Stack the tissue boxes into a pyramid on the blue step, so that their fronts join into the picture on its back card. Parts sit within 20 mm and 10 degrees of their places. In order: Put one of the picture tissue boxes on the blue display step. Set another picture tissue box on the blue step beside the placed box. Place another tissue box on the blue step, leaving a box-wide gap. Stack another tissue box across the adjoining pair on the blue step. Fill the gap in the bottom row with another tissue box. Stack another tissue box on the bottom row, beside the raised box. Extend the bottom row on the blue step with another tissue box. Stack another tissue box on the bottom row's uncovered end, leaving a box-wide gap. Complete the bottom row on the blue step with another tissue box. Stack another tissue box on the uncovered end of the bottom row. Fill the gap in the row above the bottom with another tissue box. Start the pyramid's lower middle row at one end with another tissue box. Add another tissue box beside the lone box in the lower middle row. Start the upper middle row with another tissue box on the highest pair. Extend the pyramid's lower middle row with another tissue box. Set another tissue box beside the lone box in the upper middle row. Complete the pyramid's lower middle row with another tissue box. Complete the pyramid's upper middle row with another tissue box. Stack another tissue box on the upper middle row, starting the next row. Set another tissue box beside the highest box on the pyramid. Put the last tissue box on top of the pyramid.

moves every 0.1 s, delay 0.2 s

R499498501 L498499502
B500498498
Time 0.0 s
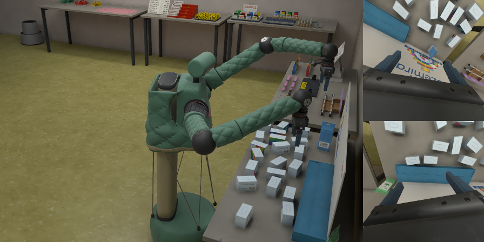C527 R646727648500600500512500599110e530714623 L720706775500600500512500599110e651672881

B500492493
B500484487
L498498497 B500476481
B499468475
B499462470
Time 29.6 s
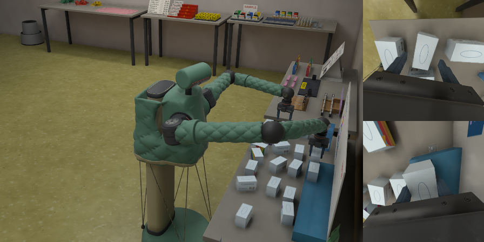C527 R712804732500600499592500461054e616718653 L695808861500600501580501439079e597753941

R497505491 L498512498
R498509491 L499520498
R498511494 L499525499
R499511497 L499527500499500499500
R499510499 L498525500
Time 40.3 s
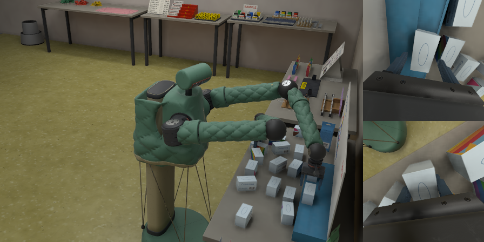C527 R635826791500600501560500580054e624725675 L678796654500600500410500543079e663705775

L505485551500515500500
L505492557500517500500e510500551
L506495561501518500500e508501555
L505493562501518500500e507504556
L505492563501518500500e505506558
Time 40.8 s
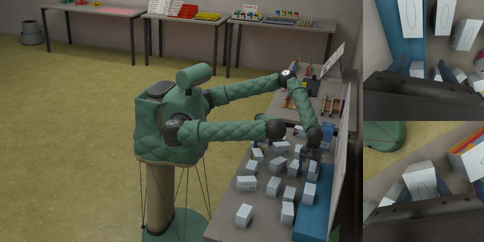C527 R635826791500600501560500580054e624725675 L681789681500600499424501566079e668700803

L505491561500518500500e502507558
L506491562501518500500e500509558
L506490561501518500500e497508557
L506490562501518501500e494509558
L505490562501518501500e491511557
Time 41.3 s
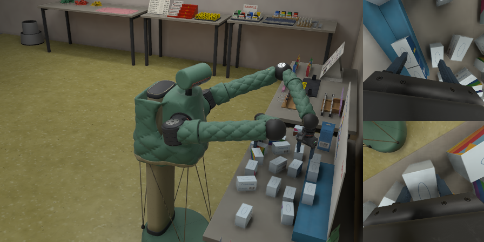C527 R635826791500600501560500580054e624725675 L685785714501600499450501587079e667701837

R499495500 L505490562501518500500e489514557
R499490500 L506490562500518500500e486514557
R499482499 L506490561500517500500e484515554
R499475499 L505490561501517500500e481514553
R500467497500501499500 L505490562501518500500e479516552
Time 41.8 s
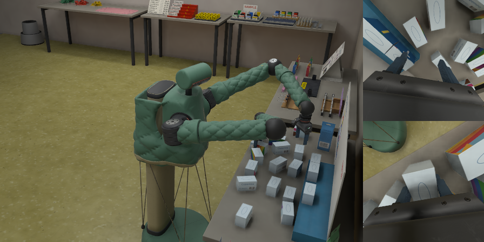C527 R635823791500600501560500580054e623723674 L689781748500600499481501598079e659705869

R504463494500503500500 L505490562501518500500e477518551
R511464486500508500500 L505490561501518500500e475520549
R518468479500512500500 L506490561501518500500e474521545
R526473471500517500500e490488478 L506491558501517500500e474520541
R534476463500522500500e489490475 L505491556501516500500e474520538
